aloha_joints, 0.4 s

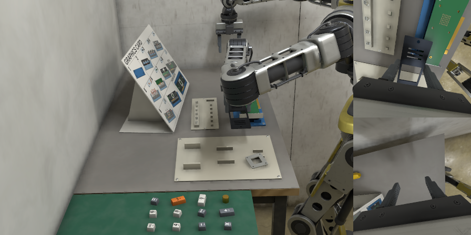R joints 94 32 -98 67 -85 85 -83, 560 -214 121, 0 0 -100, -88 -48 0, 67. L joints 70 57 -80 128 -103 91 8, 339 201 74, 0 0 -100, -88 -48 0, 61. Torso joints 434. Base. Camera -186 1391 722, 48 -75 -46, -86 -51 -7
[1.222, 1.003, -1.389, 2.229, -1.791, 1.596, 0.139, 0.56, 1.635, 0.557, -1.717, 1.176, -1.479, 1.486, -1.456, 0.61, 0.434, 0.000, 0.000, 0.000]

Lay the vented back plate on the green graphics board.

[1.258, 0.640, -1.422, 2.065, -1.811, 1.648, 0.321, 0.47, 1.634, 0.558, -1.717, 1.177, -1.479, 1.485, -1.456, 0.61, 0.435, 0.000, 0.000, 0.000]
